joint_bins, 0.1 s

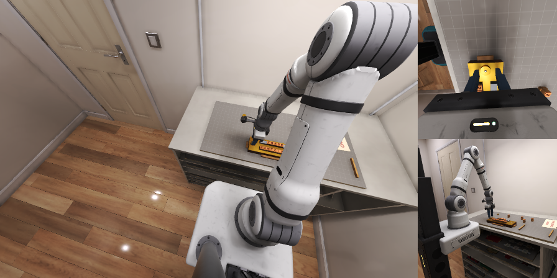R joints -5 26 131 0 23 -88, 448 34 923, 0 0 -100, 100 6 0, 36. Torso joints 557. Base. Camera -10 168 1574, 52 14 -84, 26 -97 0

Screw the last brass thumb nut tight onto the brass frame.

126 132 117 128 135 125 84 128 128 128 128
